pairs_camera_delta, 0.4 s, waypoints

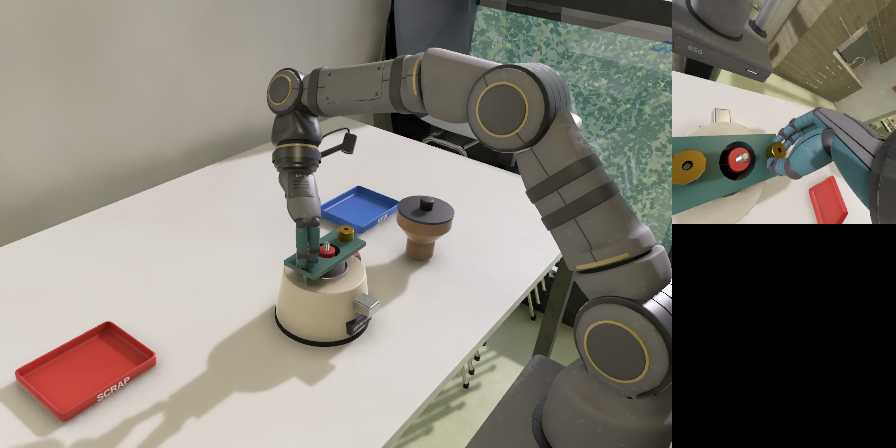R -41 42 847, -5 86 50, 9 50 -86, 18, tips 12 23 104, 20 53 105, 5 53 105. Base. Camera 1334, 6 -86 -50

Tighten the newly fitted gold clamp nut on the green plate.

position x=+0 y=-1 z=+0 rotation rx=-3.2 ry=+47.4 rz=+28.0 grip=-17 thumb thumb_x=+2 thumb_y=+18 thumb_z=-6 index index_x=-1 index_y=-10 index_z=-4 middle middle_x=+0 middle_y=-8 middle_z=-2 | base forward=+0 left=+0 turn_left=+0.0
